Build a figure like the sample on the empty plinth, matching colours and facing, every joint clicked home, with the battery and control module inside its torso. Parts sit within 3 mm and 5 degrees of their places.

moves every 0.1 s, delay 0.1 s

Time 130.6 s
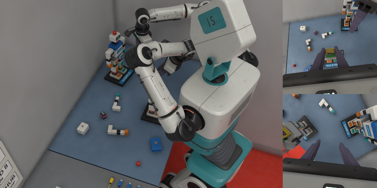C549 R504786565500600500457500590072e578719574 L518779524449584518533499595035e501693465

L499491499
L499491500
hold
hold
L500499500
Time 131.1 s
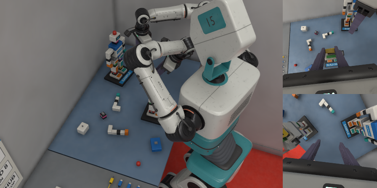C549 R504786565500600500457500590072e578719574 L518776524450585518532500595035e501692463

hold
hold
L501502500501500502500
L502504501501500503500
L502504501501500502500
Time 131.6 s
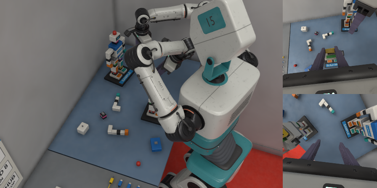C549 R504786565500600500457500590072e578719574 L518776524448584518532499595035e502692463

L500505500
L500508499
L500509500
L500506500
hold
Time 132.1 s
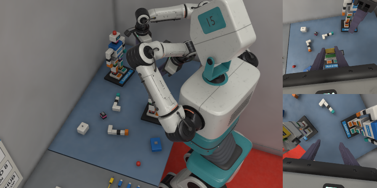C549 R504786565500600500457500590072e578719574 L518779524447582519532499595035e503692465

hold
hold
L500497500
L499491500
L499490500
hold
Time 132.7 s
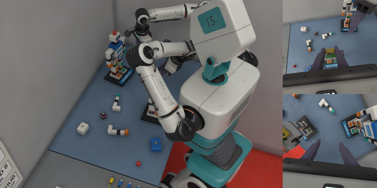C549 R504787565500600500457500590072e578719574 L518777524447583519532499595035e503692464

hold
hold
L498502501
L497504501499500499500
L498505500
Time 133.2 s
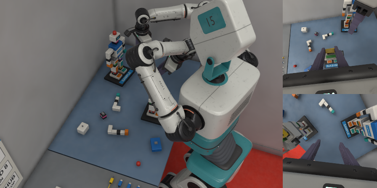C549 R504786565500600500457500590072e578719574 L518776524447583519532499595035e502692464

L500505500
L500507500
L500509500
L500507499
L500507499
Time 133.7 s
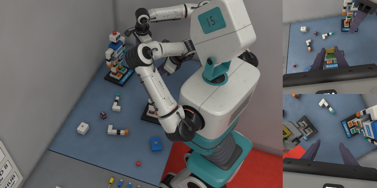C549 R504786565500600500457500590072e578719574 L518778524448583518532499595035e502693465

hold
hold
L500499499
L500492500
L499491501
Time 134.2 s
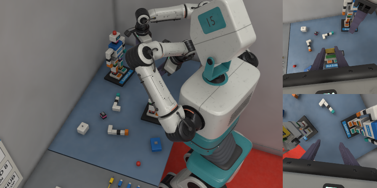C549 R504786565500600500457500590072e578719574 L518778524448583518533500595035e502693465

hold
hold
hold
L500501500499500496500
L500501500497500491500
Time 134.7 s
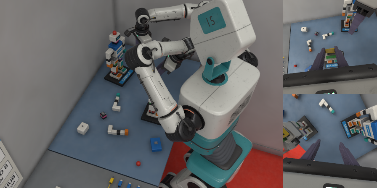C549 R504786565500600500457500590072e578719574 L518776524449584518532500595035e502692464

L500502501496500489500
L500502501496501489500
L500502501496501490500
L500501500496500490500
L500500500498500494500
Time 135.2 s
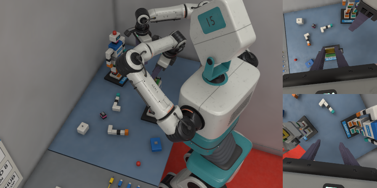C549 R504786565500600500457500590072e578719574 L518777524467594511533500594035e493697461

hold
hold
hold
hold
L500501500499500499500
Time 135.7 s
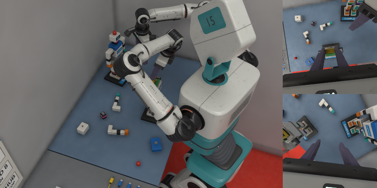C549 R504786565500600500457500590072e578719574 L518777524470595511533500594035e491699460

L501503500499501499500
L500504499
L500505499
L500507500
L500508500
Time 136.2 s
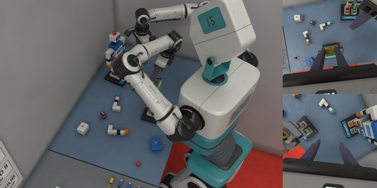C549 R504786565500600500457500590072e578719574 L518779524471595510534500594035e491699460

L500505500
L500502500
hold
hold
L500508500
L500515500
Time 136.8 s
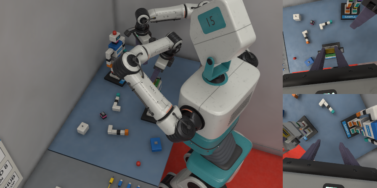C549 R504786565500600500457500590072e578719574 L518781524471595510534500594035e490700461

L500514500
L500509500
L500505500
hold
L500502500499500499500
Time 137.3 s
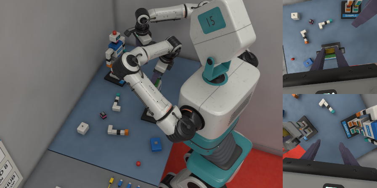C549 R504786565500600500457500590072e578719574 L518786524471595510534500594035e490702463

hold
hold
L501502500500500500515
hold
L500502500
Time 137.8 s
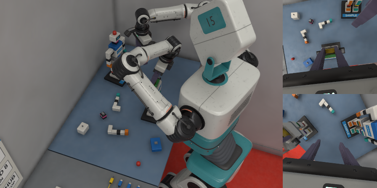C549 R504786565500600500457500590072e578719574 L518786524471595510534500594035e490703463

hold
hold
hold
hold
hold
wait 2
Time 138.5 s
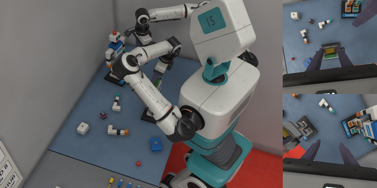C549 R504786565500600500457500590072e578719574 L518787524471595510534500594050e490703463

L501499499
L501492499
L500485497
L491488494499499498500
L480495490498498495500e485502481
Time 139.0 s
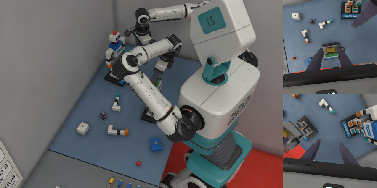C549 R504786565500600500457500590072e578719574 L518783523472595510534500594050e490701462

L469506486497497491500
L464514482496496488500
L462521479496495486500
L464524479496495487500
L466527479496495487500
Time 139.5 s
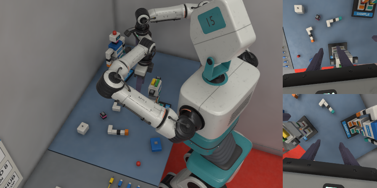C549 R504786565500600500457500590072e578719574 L499789514492600502527500596050e476710446

R500500498 L468529479496495487500
R500503487 L470532478497496487500
R499506473500499500500 L472533478497496488500
R496508461499494501500 L474534477497495488500
R491511454499489502500 L476535478498495487500
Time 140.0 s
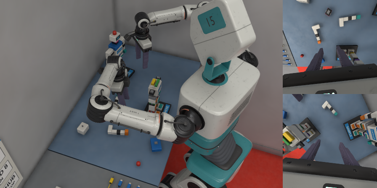C549 R503788556500600500455500589072e577719573 L483806502517598496519500598050e466726431

R488514450499485502500 L478537478498495487500
R487514449498483502500 L480538478498495487500
R488515450497482502500 L485537480498495488500e498522493
R489516450497482502500 L489534483499496489500
R492517450497482502500 L495528488500497491500
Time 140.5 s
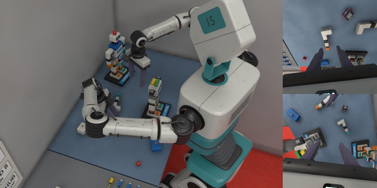C549 R497796529497600496430500572072e567722566 L473827490542591496509500600050e463741424

R495518450498483502500 L500521492500497493500
R500518450497483502500 L501511496
R506519450497482502500
R512520452497482502500
R517521454497483502500
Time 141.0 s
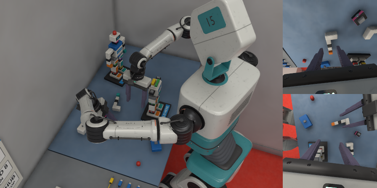C549 R498806501496599490410500544072e557728557 L472834487550587497506500600050e463748423

R522522457496483501500
R527523461496482501500e493510492
R532525465497482501500
R534527469497482500500
R532529473497483500500
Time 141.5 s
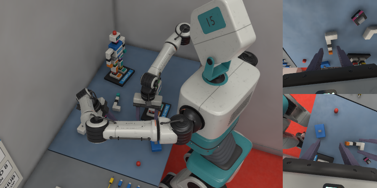C549 R512819479498599484401500511072e553734552 L472834487550587497506500600050e463748423

R527529479497485500500
R519526486497488500500
R510521491498491499500
R504512496499495499500
hold
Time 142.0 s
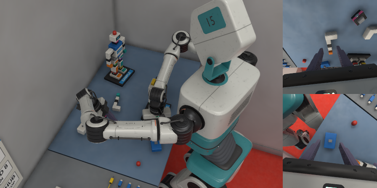C549 R523833470503598480401500487072e550743549 L472834487550587497506500600050e463748423

hold
R500500500
R500502500
R499509499
R498517499500501501500
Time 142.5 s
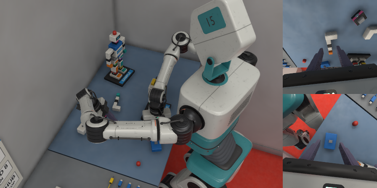C549 R523834470503598479401500487072e550744549 L472834487550587497506500600050e463748423

R498521498
R500520496
R500517497
R500512498
hold
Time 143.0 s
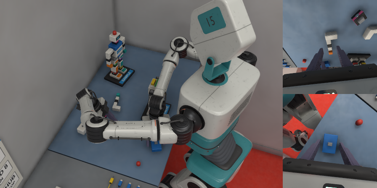C549 R523845468502598479401500488072e549750546 L472834487550587497506500600050e463748423

R500501499
hold
hold
R500500500500500500460 L500500500500500500490
R500500500500500500460
R500500500500500500460
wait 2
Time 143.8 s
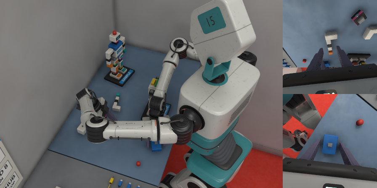C549 R523845468502598479401500488072e549751546 L472834487550587497506500600047e463748423

hold
hold
hold
R500500500500500500460
R500500500500500500490
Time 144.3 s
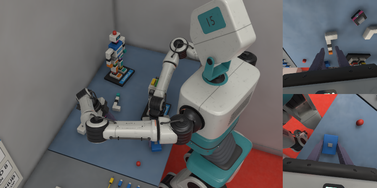C549 R523845468502598479401500488050e549751546 L472834487550587497506500600040e463748423

R500498500500500500490
R500486500500500500490
R500472501500501500500
R500461502500503500500
R501454503500505499500
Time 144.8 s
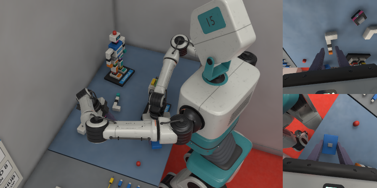C549 R523837468502598479401499489049e550747547 L472834487550587497506500600040e463748423

R501450506500506499500
R502449508500507500500
R503450511500507500500
R503451515500506499500e515471514
R503452519500506499500
